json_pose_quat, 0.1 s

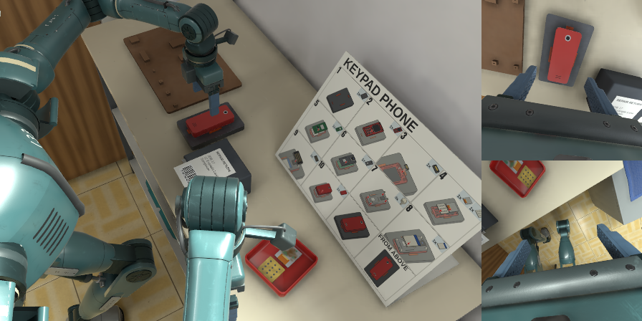R 374 -182 220, 0 0 -100, 0 -100 0, 110. L 425 302 109, 0 0 -100, 29 -96 0, 80. Base. Camera 348 -430 841, 13 58 -80, 98 -21 0
{"right": {"position": [0.374, -0.182, 0.220], "rotation": [0.000, -1.000, 0.000, 0.000], "gripper": 0.110}, "left": {"position": [0.425, 0.302, 0.109], "rotation": [0.000, -0.989, -0.147, -0.002], "gripper": 0.080}, "base": [0.000, 0.000, 0.000]}

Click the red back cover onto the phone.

{"left": {"position": [0.404, 0.295, 0.131], "rotation": [0.000, -0.989, -0.148, 0.000]}}
